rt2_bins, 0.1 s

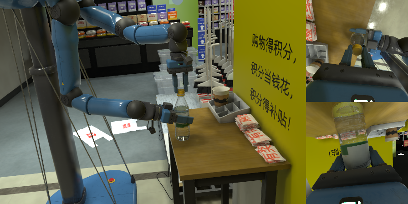R 523 -299 112, 93 18 -32, -19 98 0, 65. L 503 -304 240, 0 0 -100, -100 -7 0, 30. Camera 359 -1382 596, 2 94 -35, 99 -6 -9

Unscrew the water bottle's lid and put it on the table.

0 128 128 128 128 128 128 89 128 128 128 128 128 147 253
